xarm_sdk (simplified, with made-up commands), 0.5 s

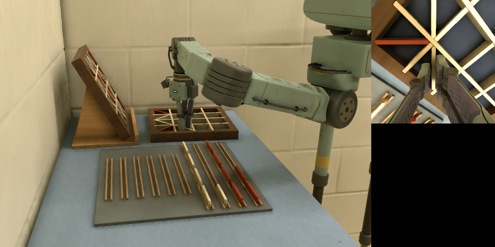R 539 -301 860, -1 -1 -100, -85 -52 1, 8. Base. Camera 956 851 1281, -33 -89 -32, -94 34 0
arm.set_servo_cartesian([538.8, -301.5, 860.2, 179.4, -0.1, -58.4])
arm.set_gripper_position(57)
base.move(0.0, 0.0, 0.0)

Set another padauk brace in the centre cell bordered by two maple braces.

arm.set_servo_cartesian([536.2, -267.6, 897.5, 179.5, -0.1, -62.2])
arm.set_gripper_position(127)
